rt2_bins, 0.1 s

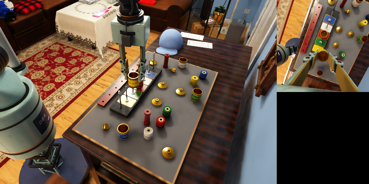R 604 38 208, 3 0 -100, 96 -26 3, 46. Camera 622 -562 707, 0 70 -71, 100 0 0

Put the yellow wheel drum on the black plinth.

0 119 130 128 128 128 128 195
